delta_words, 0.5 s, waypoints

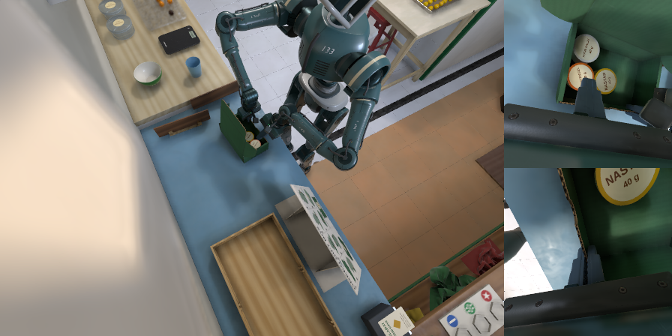R -22 1074 711, -4 100 9, -83 1 -56, 3. L 33 1012 569, -55 83 -11, -53 -24 81, 0. Base. Camera 1129, 0 93 37, 100 0 0

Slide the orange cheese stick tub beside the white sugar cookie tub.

R right 0 tipaway 0 close 3 L left 14 down 28 near 8 cw 1 tipright 3 B500500500
